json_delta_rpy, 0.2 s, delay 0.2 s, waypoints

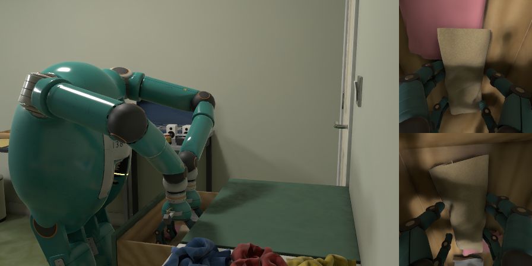R 359 -92 731, 1 5 -100, -100 0 -1, 78, tips 0 -48 145, 12 47 147, -12 47 147. L 359 4 729, 3 -7 -100, 100 0 3, 78, tips 0 48 146, 12 -47 147, -12 -47 147. Base. Camera 770 -1284 1299, -27 95 -17, 96 27 -1

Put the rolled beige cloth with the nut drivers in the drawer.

{"right": {"position": {"x": -1.9, "y": -0.5, "z": 4.0}, "grip": 0.55, "thumb": {"thumb_x": 0.0, "thumb_y": 5.0, "thumb_z": 0.0}, "index": {"index_x": 0.0, "index_y": -4.0, "index_z": 0.0}, "middle": {"middle_x": 0.0, "middle_y": -5.0, "middle_z": 0.0}}, "left": {"position": {"x": -1.9, "y": -0.5, "z": 4.0}, "grip": 0.55, "thumb": {"thumb_x": 0.0, "thumb_y": -5.0, "thumb_z": 0.0}, "index": {"index_x": 0.0, "index_y": 5.0, "index_z": 0.0}, "middle": {"middle_x": 0.0, "middle_y": 5.0, "middle_z": 0.0}}, "base": {"forward": -0.1, "left": -0.5, "turn_left": 0.0}}
